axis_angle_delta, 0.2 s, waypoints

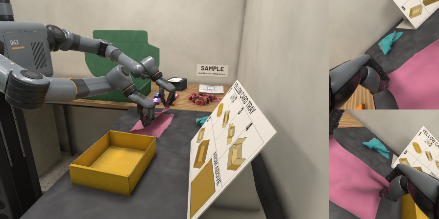R 590 35 60, 0 0 -100, 100 -7 0, 0, tips 16 35 125, 24 49 124, 6 48 125, -13 48 121. L 643 268 62, 0 -1 -100, -99 13 0, 0, tips 16 -36 122, 23 -46 123, 6 -49 124, -13 -48 121. Base. Camera 803 -809 444, -15 92 -35, 99 16 1

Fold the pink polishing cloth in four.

right position: 0.8 -0.1 -0.8; rotation: 0.90 0.43 0.07 0.1; thumb: 0.2 1.7 -0.6; index: -0.1 -0.8 -0.4; middle: 0.0 -0.4 -0.2; ring: 0.0 0.1 0.0
left position: 0.8 -0.1 -0.9; gripper: 0.0; thumb: 0.2 -0.9 -0.3; index: -0.1 0.5 -0.2; middle: 0.0 0.2 -0.1; ring: -0.1 -0.1 0.0
base: 0.0 0.0 0.0
